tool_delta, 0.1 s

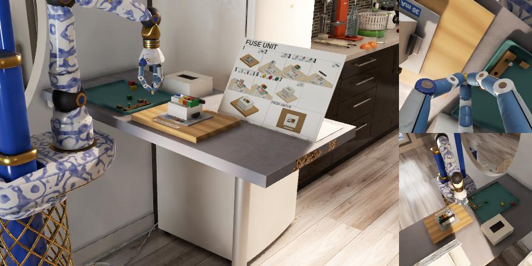R -168 511 1737, 0 100 1, -73 -1 69, 5, tips 0 -10 146, 9 5 146, -9 5 146. Base. Camera 614, 0 37 93, 100 -1 0

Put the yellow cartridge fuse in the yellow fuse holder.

R495441477501501499495t500503499i495498498m504497498 B500500500
